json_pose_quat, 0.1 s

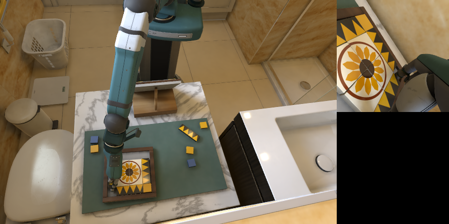R 770 -154 36, 4 -27 -96, 99 13 1, 70, tips 15 -12 123, 15 104 124, 7 43 74. Base. Camera 936 -12 822, -49 7 -87, -1 100 9
{"arm": {"position": [0.770, -0.154, 0.036], "rotation": [0.106, 0.652, 0.746, -0.089], "gripper": 0.070, "thumb": [0.015, -0.012, 0.123], "index": [0.015, 0.104, 0.124], "middle": [0.007, 0.043, 0.074]}, "base": [0.000, 0.000, 0.000]}

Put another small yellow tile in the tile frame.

{"arm": {"position": [0.770, -0.154, 0.043], "gripper": 0.071, "index": [0.016, 0.106, 0.123]}}
